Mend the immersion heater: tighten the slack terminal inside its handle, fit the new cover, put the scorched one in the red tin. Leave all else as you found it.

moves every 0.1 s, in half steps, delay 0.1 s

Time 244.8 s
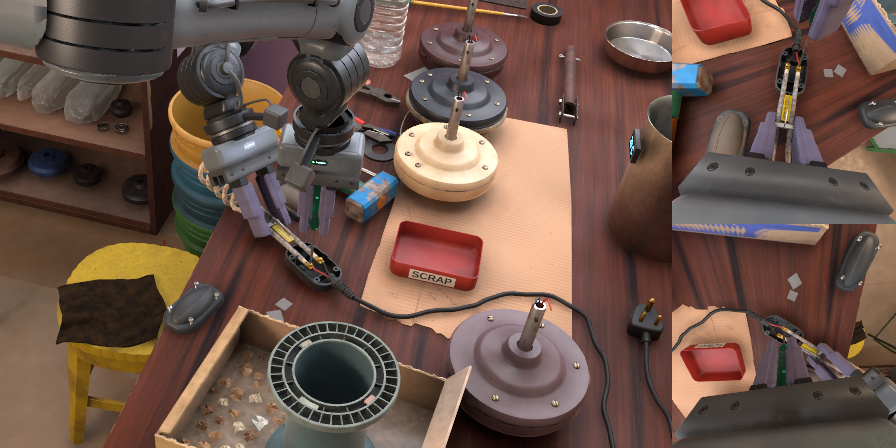C542 R510675443501600500402501519013e465579391 L497693460543577453426500433025e477602561

R498506498500562500500
hold
hold
hold
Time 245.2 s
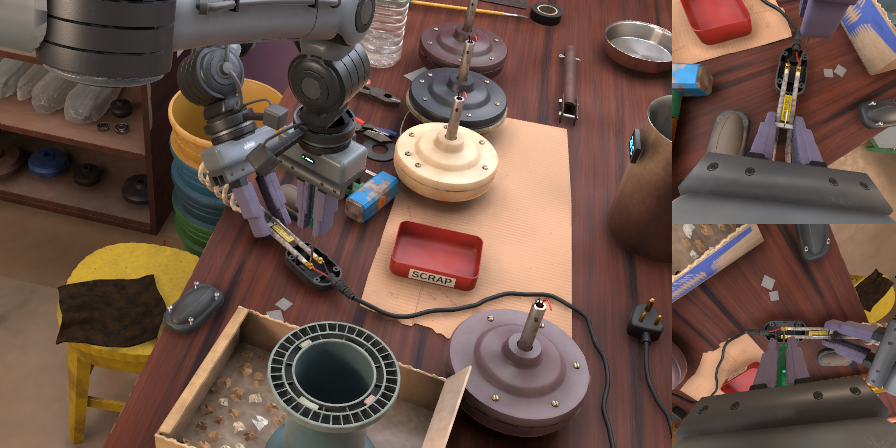C542 R510675443500600500421500561013e465579390 L497693460543577453426500433025e477602562

R498500498
R498494498500496500500e500482500
R500492500500458500500e501466508
R500496500500418500500e501468508
R500500500500400500500
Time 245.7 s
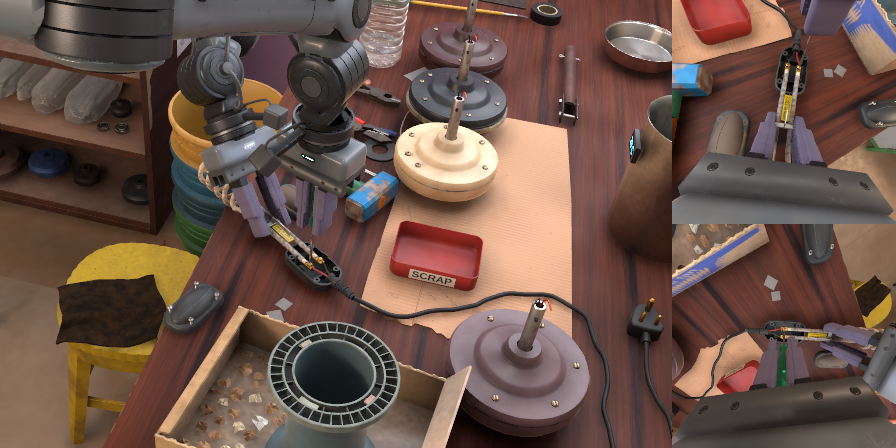C542 R510674443500600500409500541013e466574391 L497693460543577453426500433025e477602562

R498500500500396500500
R500498500500398500500
R500500500500398500500
R500500500500398500500
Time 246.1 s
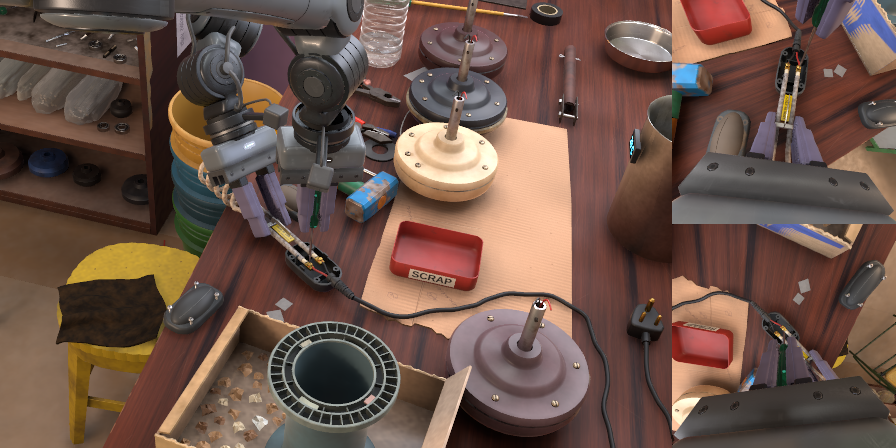C542 R509674442500600500407500464013e465569394 L497693460543577453426500433025e477602562

R500500500500398500500
R500500500500396500500e499488506
R500498500500396500500e500498498
R500500498500398500500e500498500
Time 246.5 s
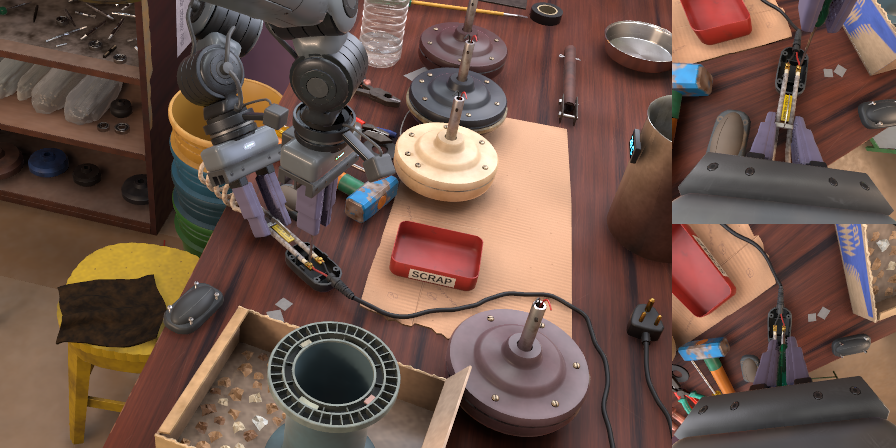C542 R509674442500600500451500413013e465565396 L497693460543577453426500433025e477602562

R500500498500398500500e500498498
R500500500500398500500e500500498
R500500500500396500500e500502500
R500500500500396500500e500500500
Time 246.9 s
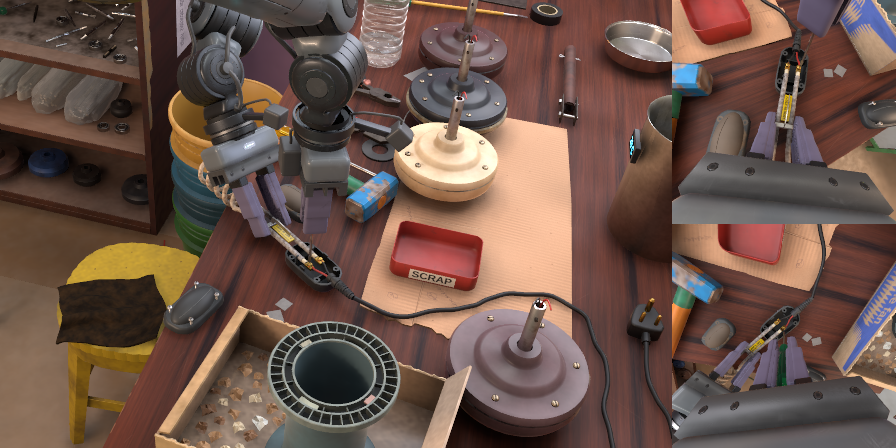C542 R509674442500600500528500404013e465565396 L497693460543577453426500433025e477602562

R500500500500398500500e500500502
R500500500500398500500e500500500
R500502500500404500500e500500500
R500508500500440500500
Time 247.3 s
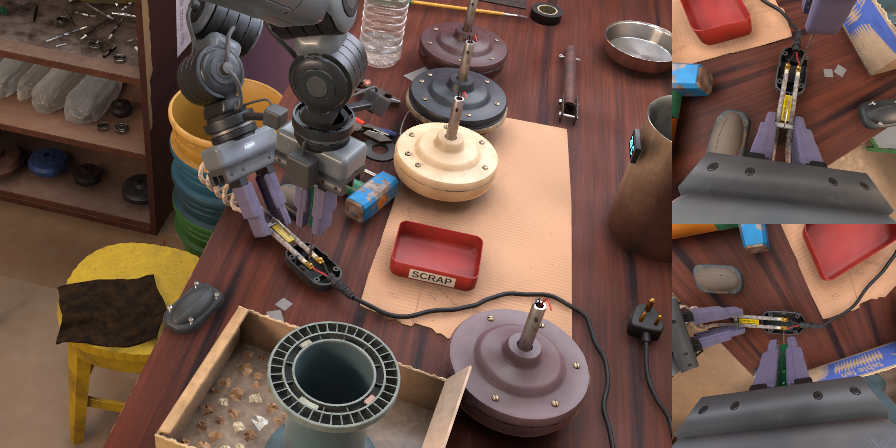C542 R509674442500600500588500453013e465565396 L497693460543577453426500433025e477602562

R500512500500488500500e502516498
R500508500500542500500e503528490
R500506500502584500500
R498506500502600500500
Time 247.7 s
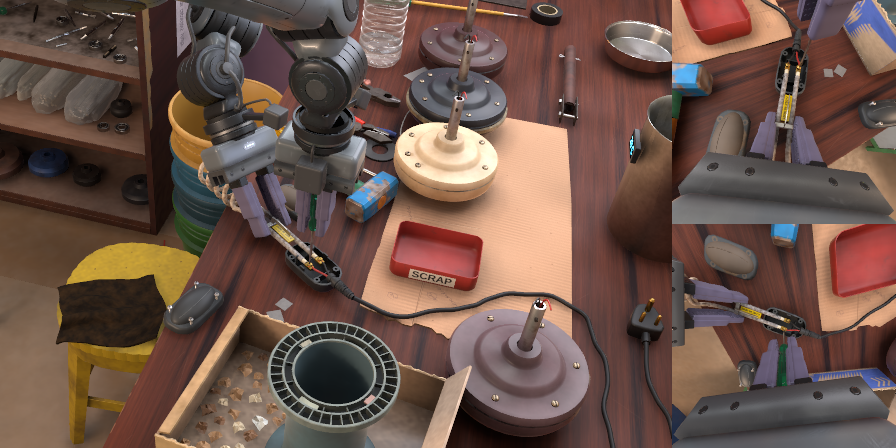C542 R509675442500600499593500464013e465568395 L497693460543577453426500433025e477602562

R498506500500604500500
R498506500500606500500e501528490
R498506500500606502500
R498506500500606502500
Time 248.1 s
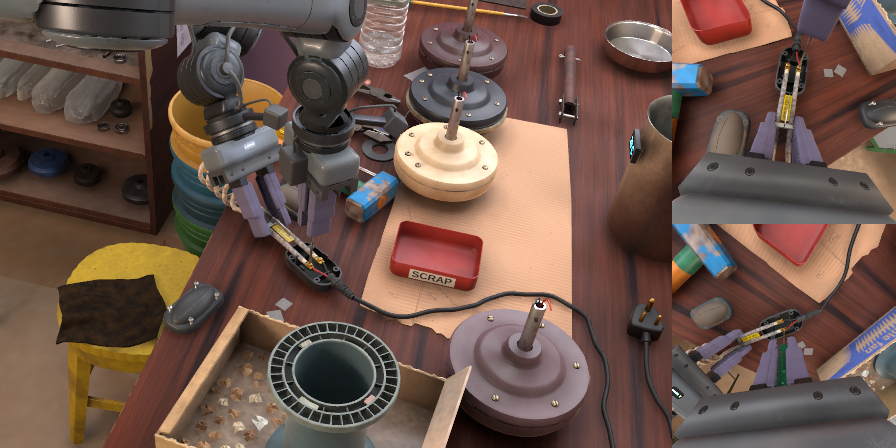C542 R509675442500600500542500409013e466574392 L497693460543577453426500433025e477602562

R498506500500606500500
R498506498500606500500e501514496
R498506498500606500500e502496502
R498508500500606500500e500500502
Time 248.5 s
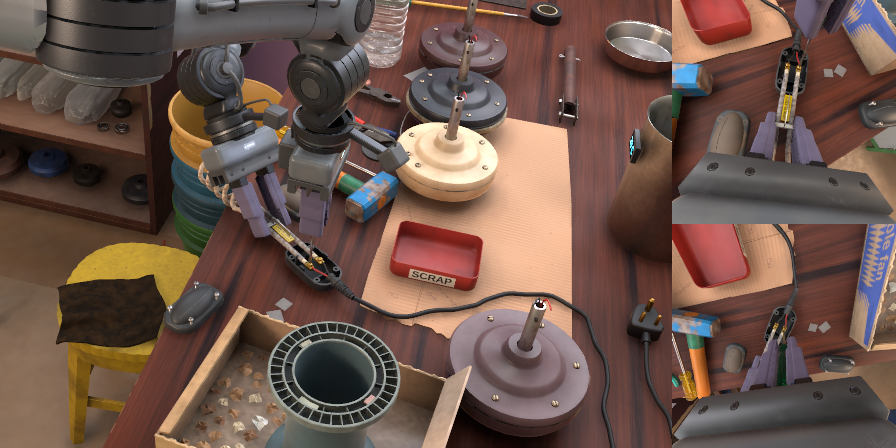C542 R509675442500600500455500411013e465578390 L497693460543577453426500433025e477602562

R498506500500606500500e502502502
R500506500500606500500e500510500
R500508500500606500500e500506502
R500508498500608500500e498502500
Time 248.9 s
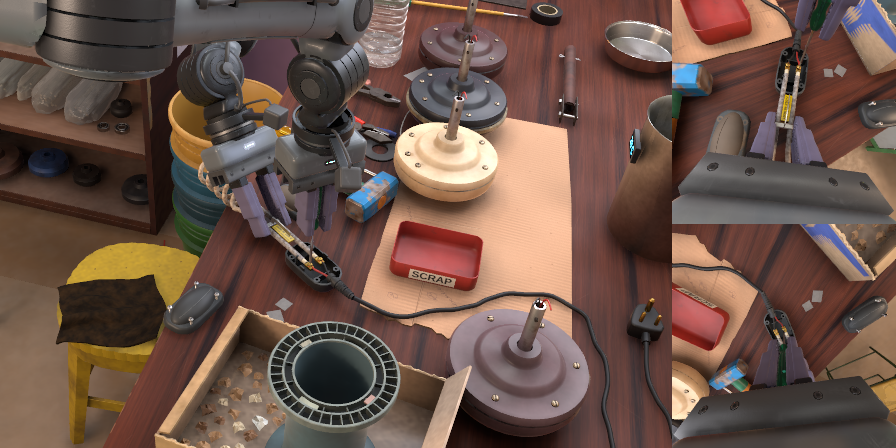C542 R510675443500600500405500469013e465579391 L497693460543577453426500433025e477602562

R498508498500608500500e500510498
R498508498500606500500e500504500
R498508498500598502500e498506500
R498508498500562502500
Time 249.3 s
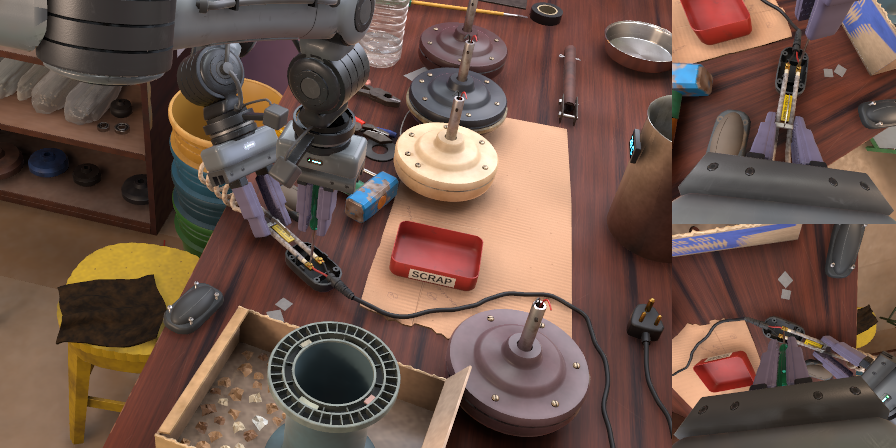C542 R510675443501600500411500546013e465579391 L497693460543577453426500433025e477602562

R498508498500524500500
hold
hold
L500500500500500500500
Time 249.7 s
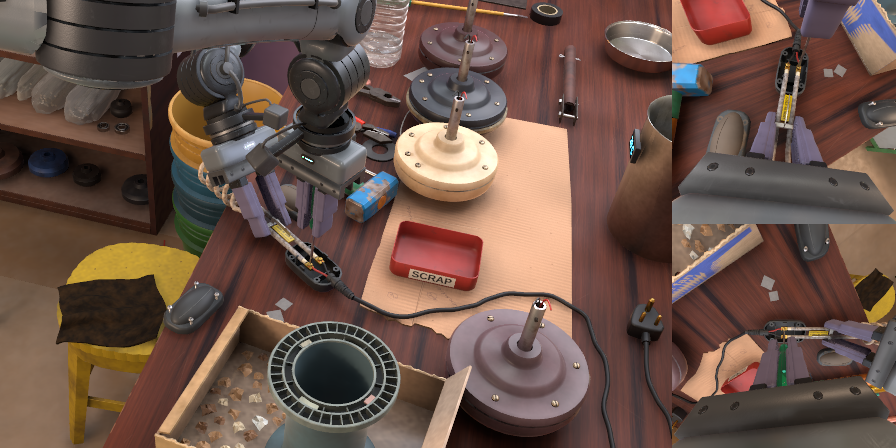C542 R510675443500600500421500561013e465580390 L497693460543577453426500433025e477602562

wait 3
R498486498e500484498 L500500500500500500520
R499464494500498500500e501458492
R503454479499482494500e495450480
R507456463496466488500 L500496500
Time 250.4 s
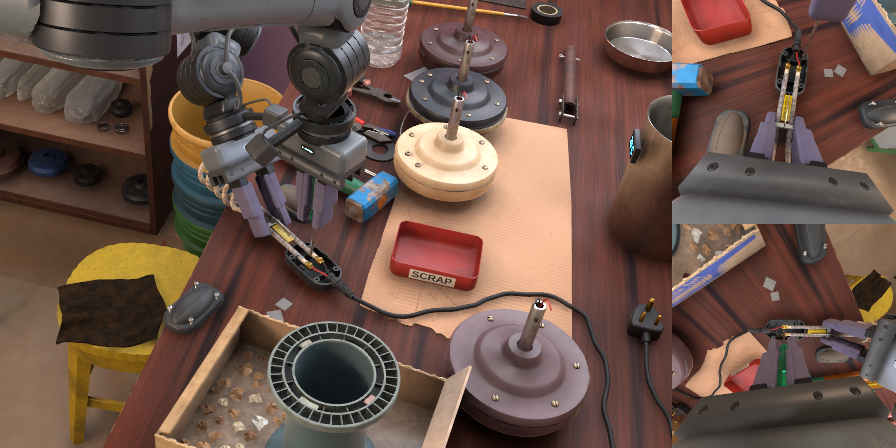C542 R510669441502600500417502556013e465572388 L497693460543577453426500433029e477602562

R509458444493450481500 L500476498
R513458432491438477500 L499454496502502500517
R515460427487432477500 L494448487510512501500e517460488
R514460426481430476500 L487452476522524499500e535454459
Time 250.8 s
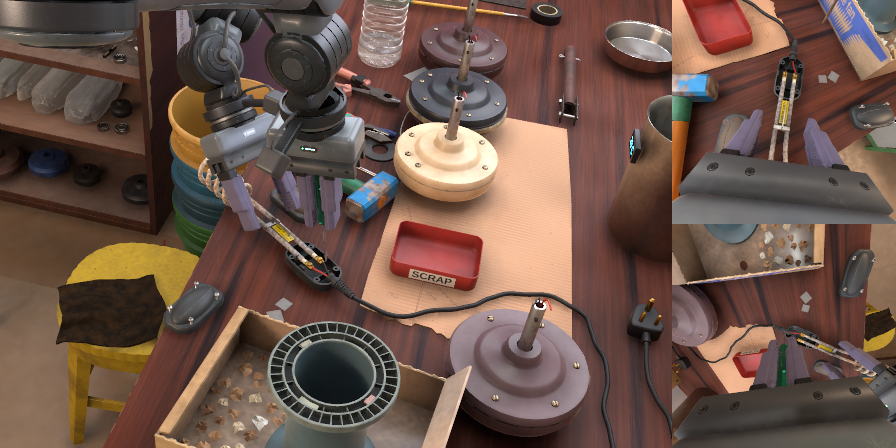C542 R512661429517599498404517521013e462564377 L497687459543577453425502434060e478600563

R516458425479430475500 L476476459538540497500e557460410
R514458424475432477500 L467498446548554498500e565462364
R514456422471434478500 L464506438553564501500e556464345
R514456426469434478500 L462506438553570505500e540464340
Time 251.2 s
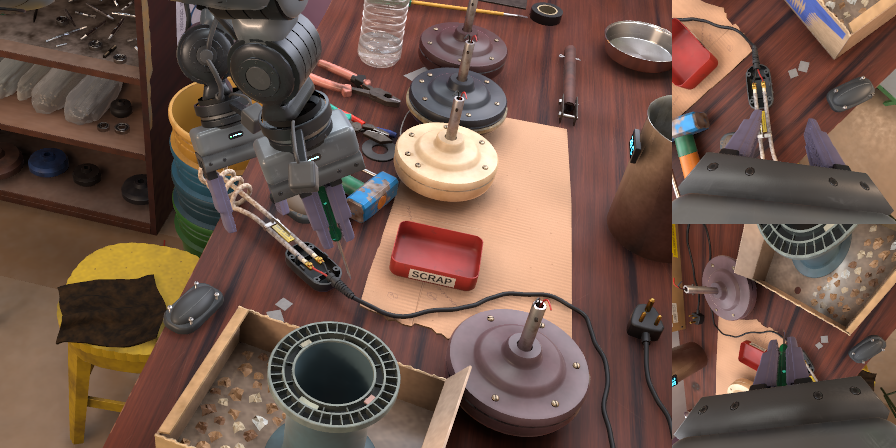C542 R515650409539592494415533459013e452549361 L490682448528591468406519474060e491589537

R513456428465436478500e454470443 L460504439550572510500
R513456426461438479500e451488434 L460504439544572512500
R512458424459440479500e446506426 L463504446536564515500
R513458428457442479500e442518423 L468502456528556516500
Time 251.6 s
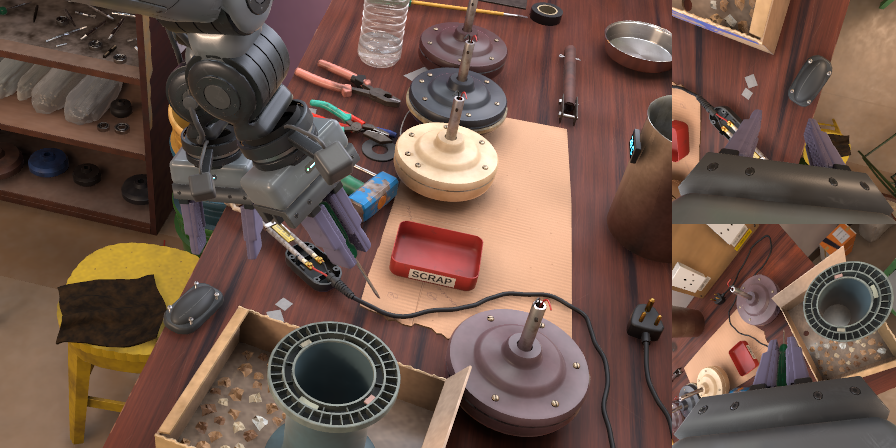C542 R518641395554584492446528421013e444545351 L482683436510599488404513526060e493583512

R512462436459450481500e447520436 L477500467520540512500
R511468446464460485500e453510452 L487500479511526509500
R507476463472472489500e465512464 L495502491505512505500
R505484475481482492500e476520473
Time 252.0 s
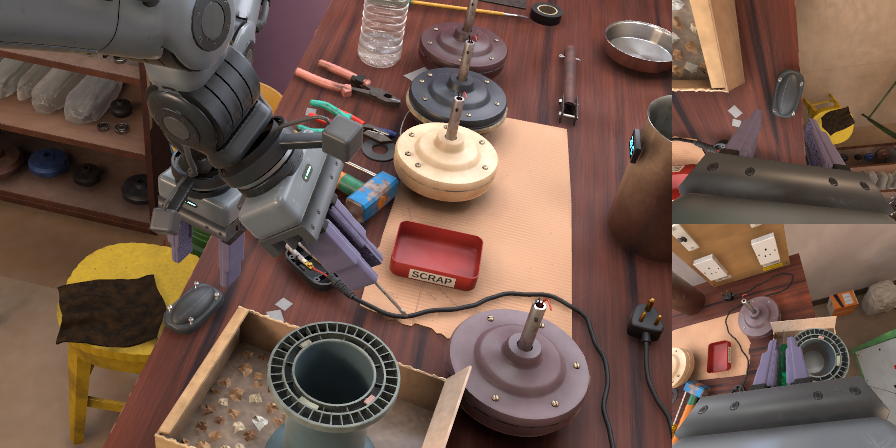C542 R520633381568572490482504402013e430549335 L478683430500600500415500552060e490581494

R502494488489490495500
hold
hold
L500500500
hold
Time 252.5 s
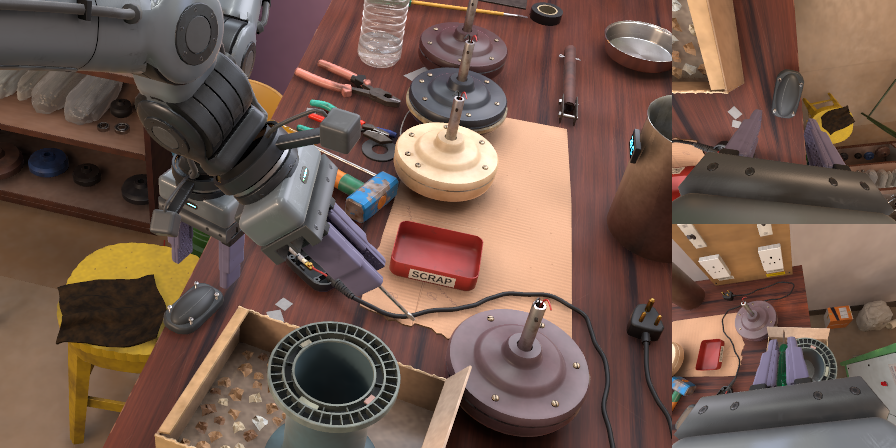C542 R520632379570571490486500401013e429551333 L478683430500600500414500552060e490581494

hold
hold
L492516487500502500500
L484532474
L482540474
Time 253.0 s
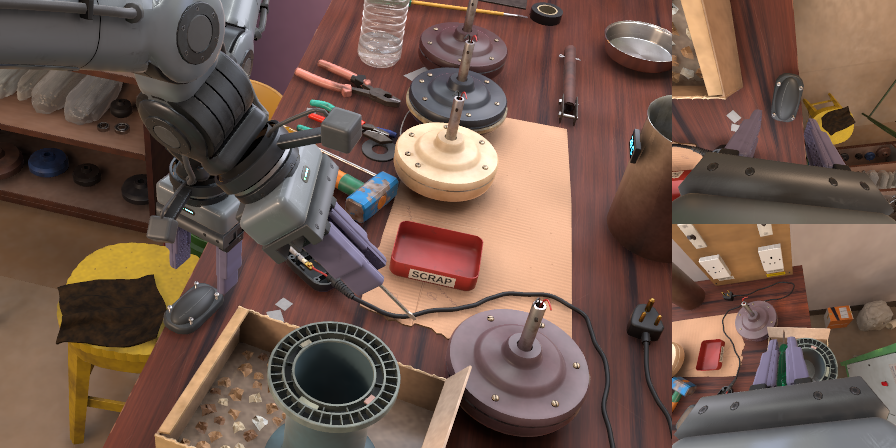C542 R521632379570571490486500401013e429551333 L476687427500600500415500552060e489584491

L489542481
L495538491
L498532498
L500518500
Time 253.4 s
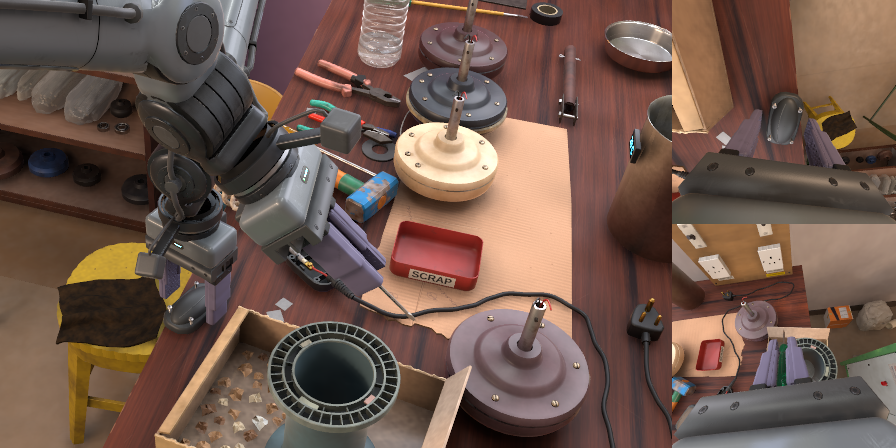C542 R520632379570571490486500401013e429551333 L474694424500600500415500552060e487588487

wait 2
L500500500500500500460
L500500500500500500460
L500500500500502500460
hold
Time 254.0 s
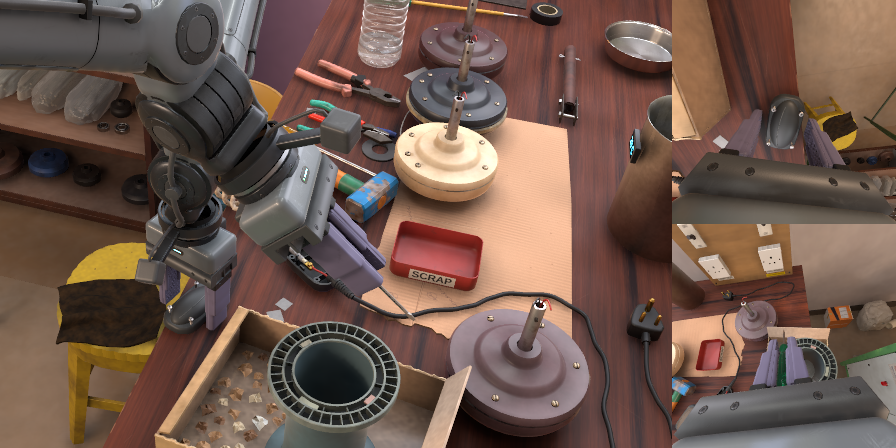C542 R520632379570571490486500401013e429551333 L475696424500600500415500553052e486590487

L500500500500500500460
L500500500500498500490
L500500500500500500490
L500500500500500500490
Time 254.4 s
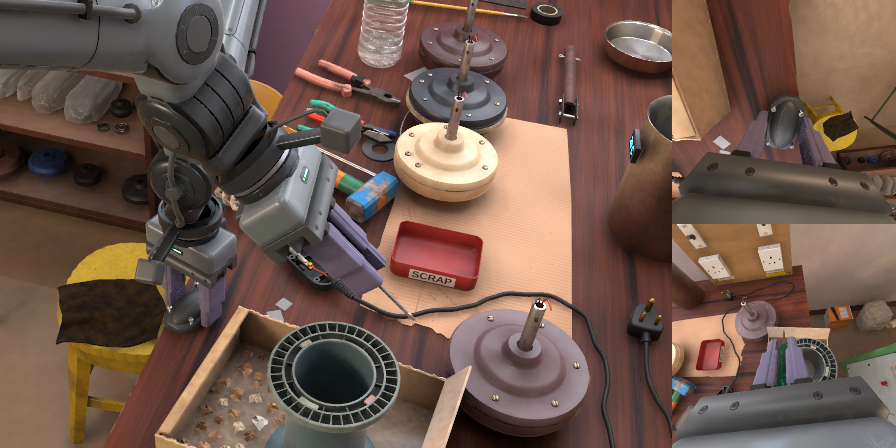C542 R520632379570571490486500401013e429551333 L475696424500600500415500553045e486590487

hold
hold
hold
hold
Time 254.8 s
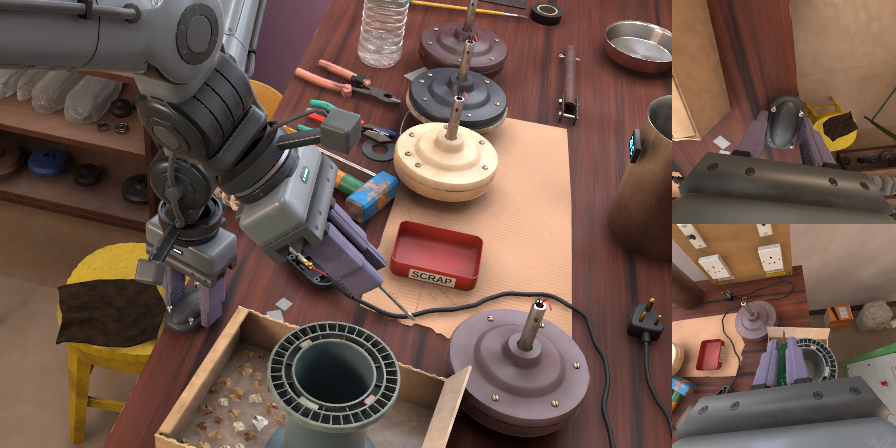C542 R520632379570571490486500401013e429551333 L475696424500600500415500553045e486590487

hold
hold
L500478500
L500454502
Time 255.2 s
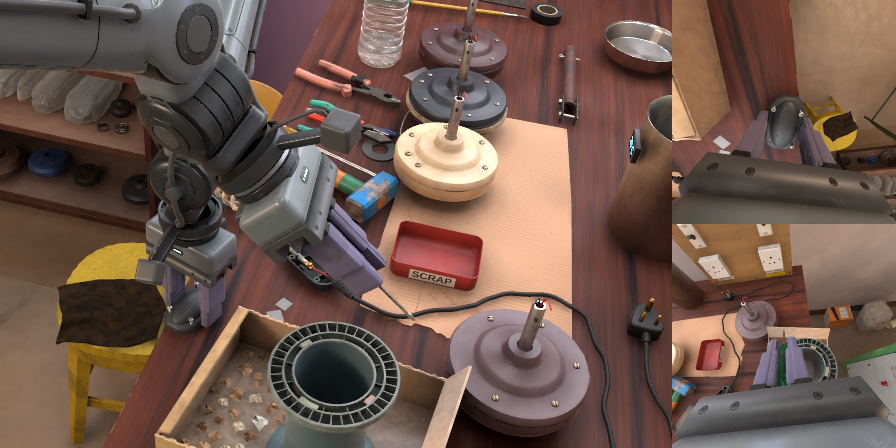C542 R520632379570571490486500401013e429551333 L474695424500600500415500553045e487589487

L505442505500496500500
L509444511500488500500
L521460525500470500500
L533478540500452500500
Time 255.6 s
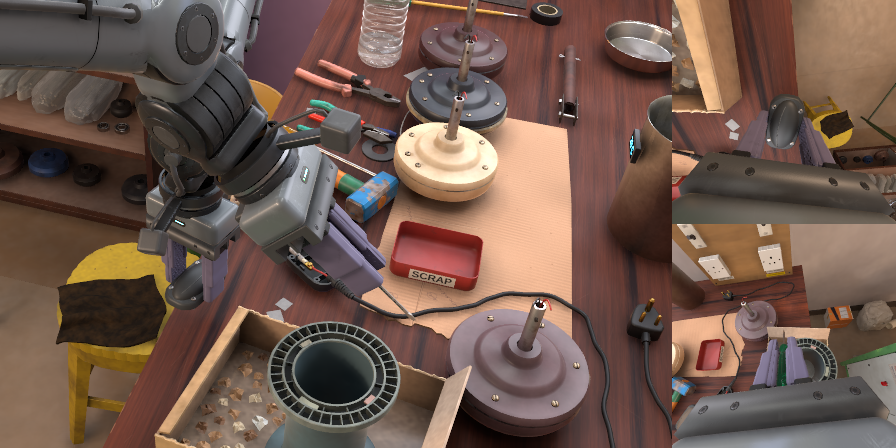C542 R520632379570571490486500401013e429551333 L476685426500600500413500549045e489583490

L541490549500444500500
L543496551502440500500
L543498553500438500500
L543496553500438500500
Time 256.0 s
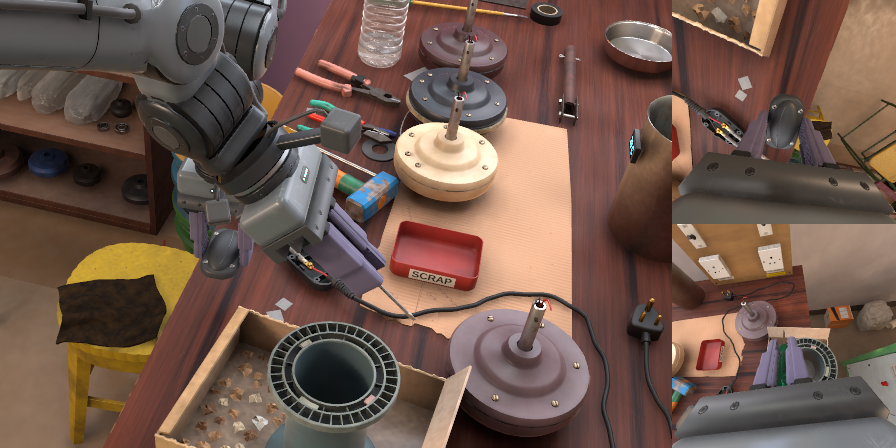C542 R520632379570571490486500401013e429551333 L485681437500600500400500504045e492584506

L543496553500440500500
L543496551500440500500e504482548
L541496549500442500500e503476542
L540496545500448500500
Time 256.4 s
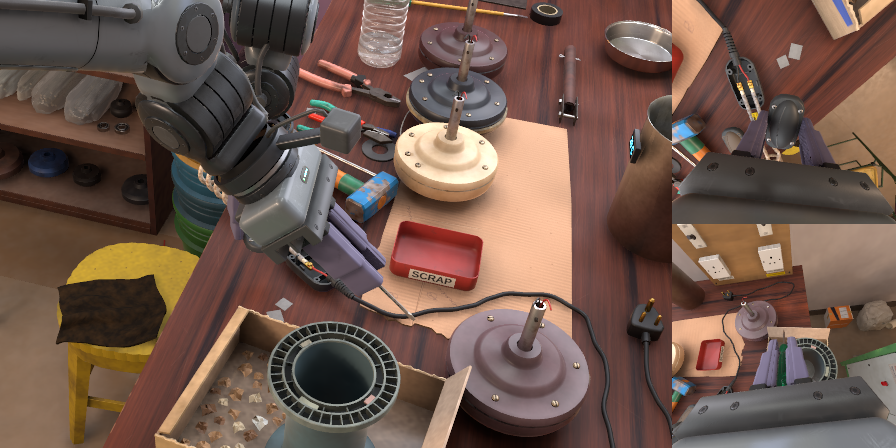C542 R520632379570571490486500401013e429551333 L494680447500600500407500463045e493583514

L529498535500460500500
L517498522500472500500
L509500511500486500500
hold
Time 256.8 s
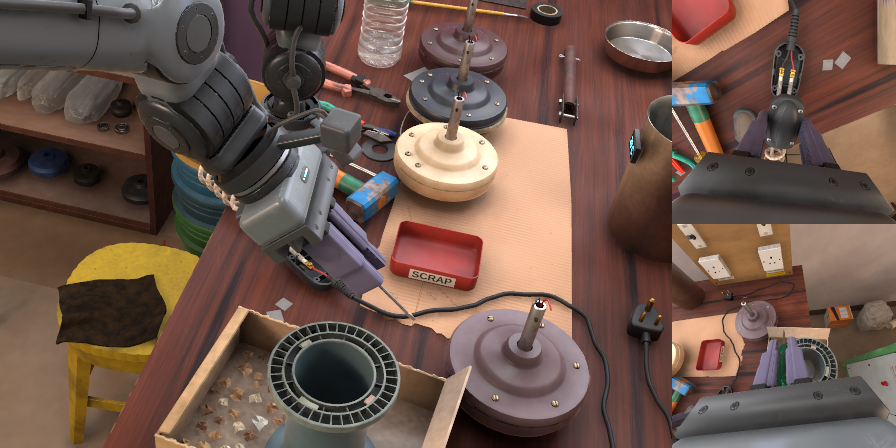C542 R520632379570571490486500401013e429551333 L501680455500600500425500434045e493582522

hold
hold
hold
L514506484
L528512468
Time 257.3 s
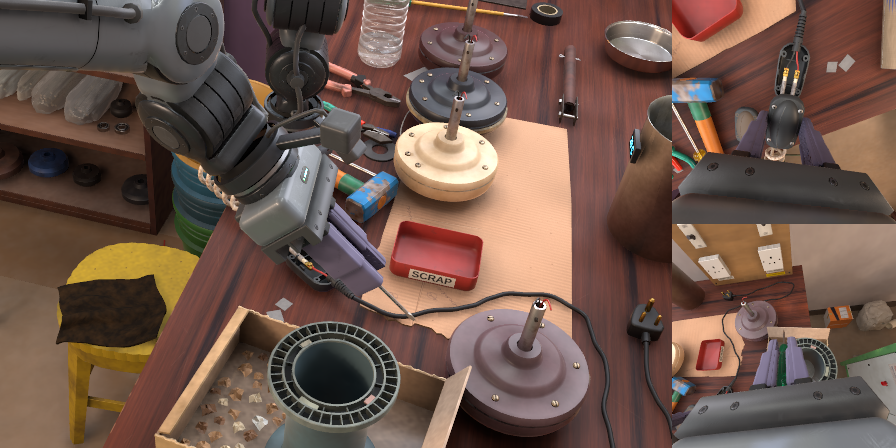C542 R520632379570571490486500401013e429551333 L502681454500600500425500434045e493582521

L535516457
L537518457
L530522466
L519526477
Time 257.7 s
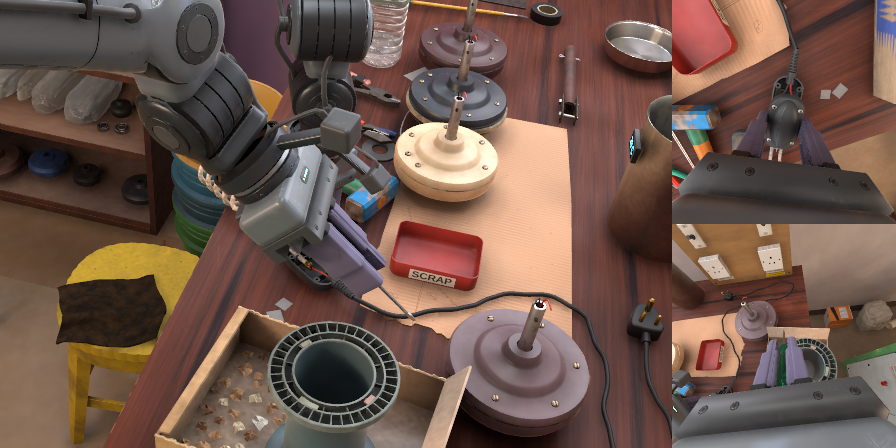C542 R520632379570571490486500401013e429551333 L509684446500600500425500434045e493584512

L509524491
L504522499
L500518500
L500514500
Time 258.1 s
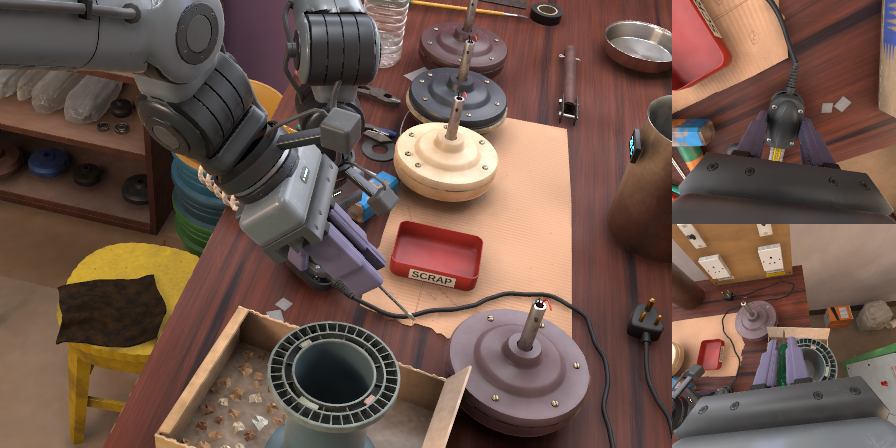C542 R520632379570571490486500401013e429551333 L511690444500600500425500434045e492588508

L500512500
L500516500
L500516500
L498522500
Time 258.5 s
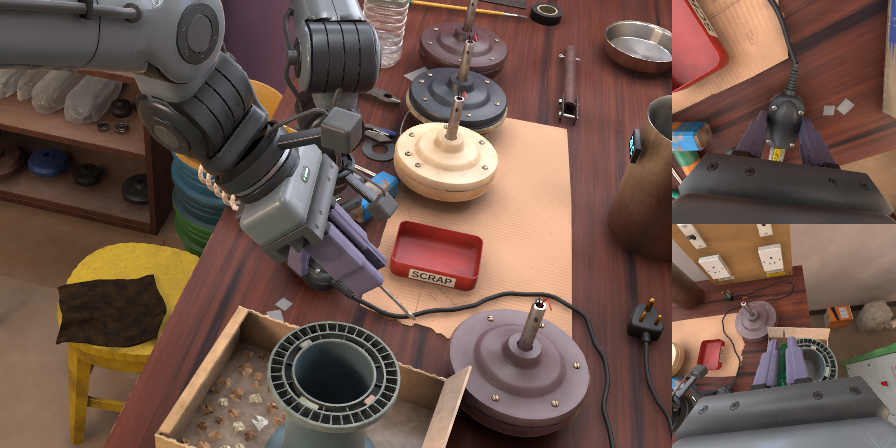C542 R521632379570571490486500401013e429551333 L511691444500600500425500434045e492589507

L498522500
hold
hold
R497506510493492507500 L498510500
R495512525483480512500 L498502500500500500510
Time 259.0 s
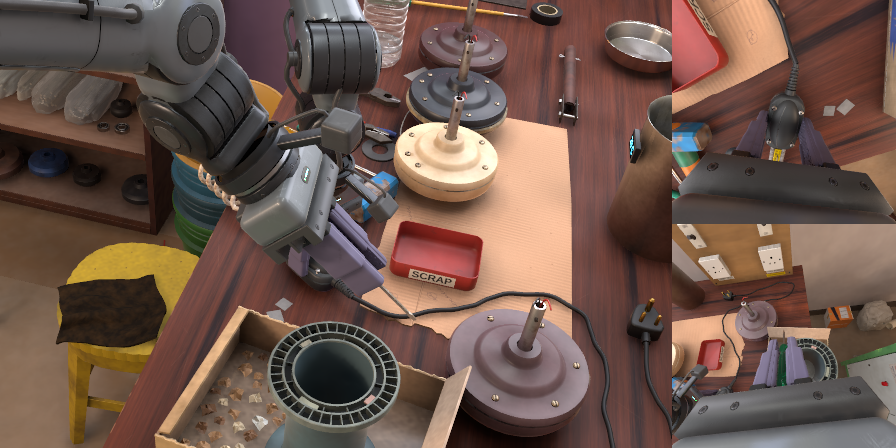C542 R521632379570571490487499401013e430551334 L511691444500600500425500434045e492589507

R493518541474468519500 L498500500500500500509
R491526552467458526500
R490532564463448529500
R489536570462440531500 L500496500
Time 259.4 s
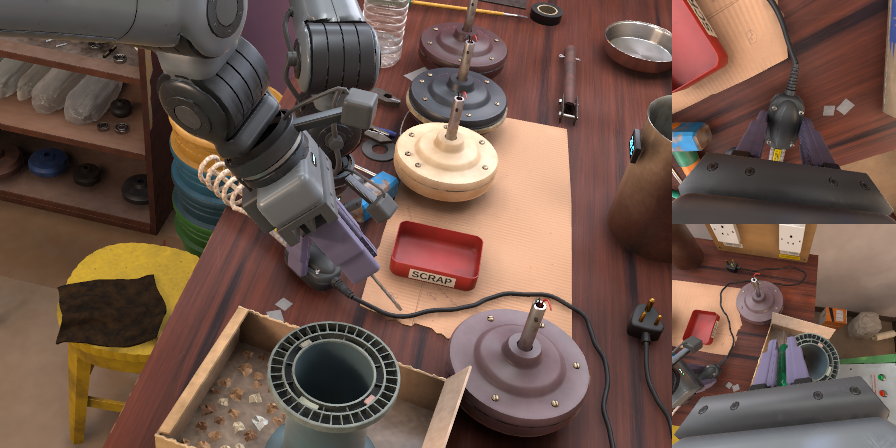C542 R519637389559580492516478404013e439547344 L511691444500600500425500434046e492589507

R489538570464436533500e552482576 L500478500
R489536570468434532500 L498460502498500498496
R489536572472432532500 L490462515489500489500
R487536572476432531500 L476474529477500479500
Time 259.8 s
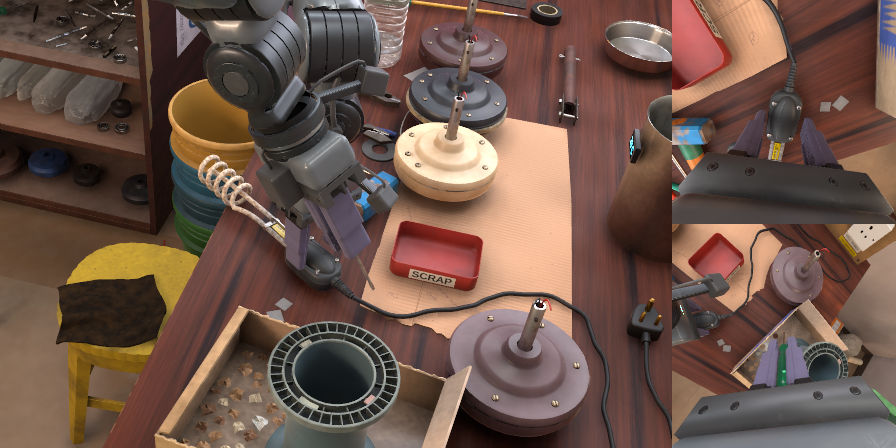C542 R517644403544590494560466428013e448545357 L511686444500600499425500434050e493586509

R487534572480432531500 L462482545466500468500
R489534568484432528500 L454484550457500463500e470522673
R489534568487432528500 L450486551455502464500e444544677
R487534568489428528500 L452486547457500463500
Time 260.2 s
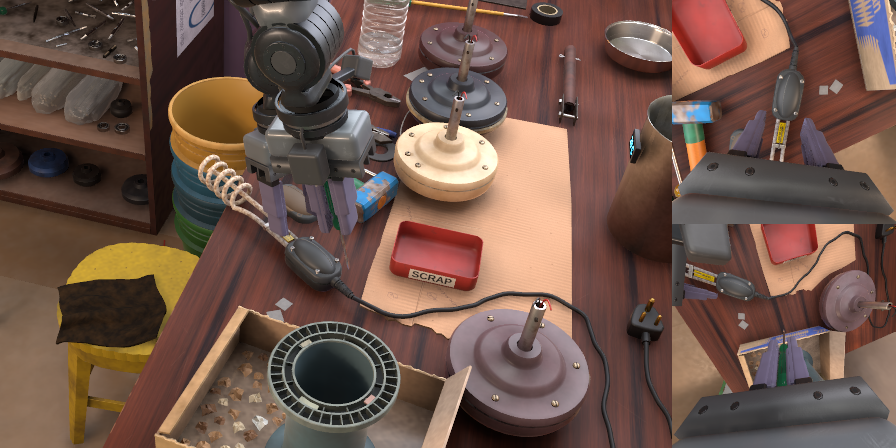C542 R515653421521598497596478481013e458547378 L502681454526592471425500434050e487590549

R488530564493432527500 L462488537466500472500
R491526556499440522500e520530560 L475490527477500481500
R497528539500456516500e515534540 L490494513489500489500
R497536523501472510500e514538526 L496500503496500497500
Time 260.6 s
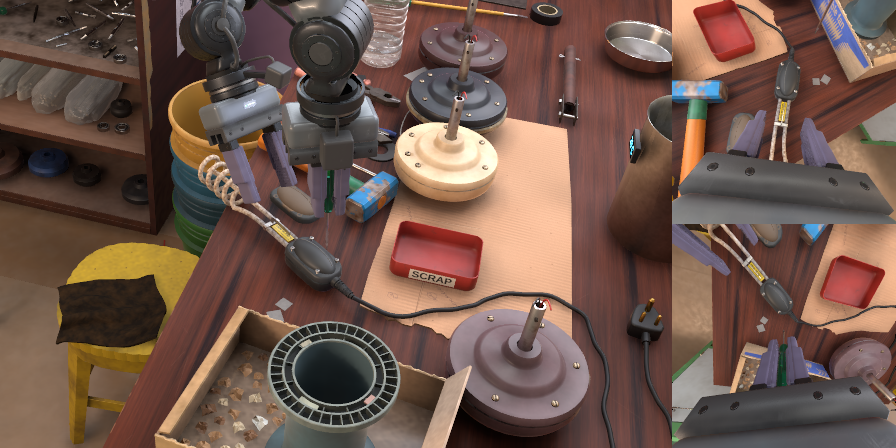C542 R512660434503600500595497530013e462553391 L495679463542578453425500434050e475595568

R498538512501486504500e511540511
R499536504e508534501
R500522500
R500508498
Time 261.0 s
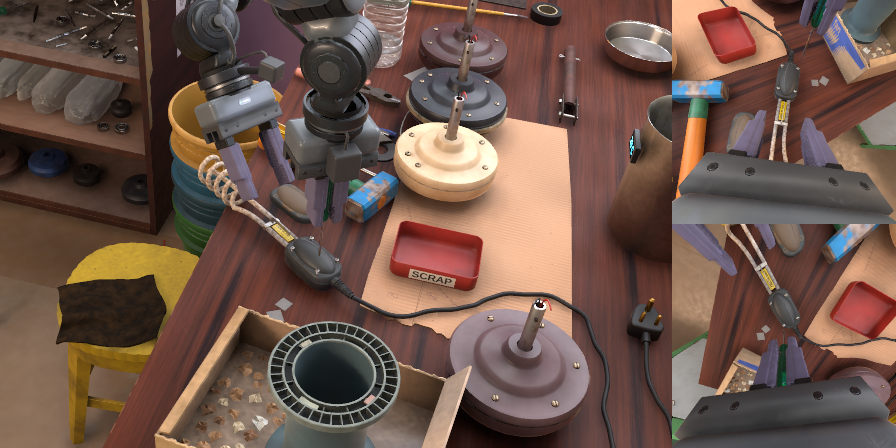C542 R512668437500600500592500538013e464560393 L495678462542577452425500434050e475595569

hold
hold
hold
L505522495
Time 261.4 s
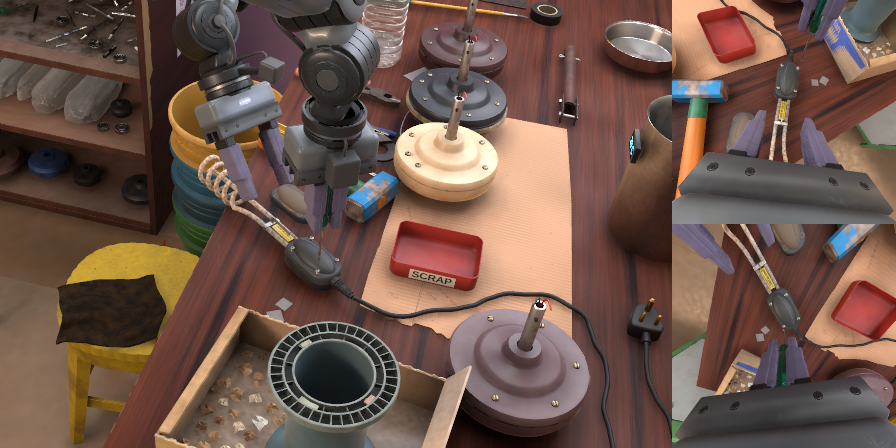C542 R512668437500600500592500538013e464560393 L495678462542577452425500434050e475595569

L511544491
L509550489
L507550491
L505544495
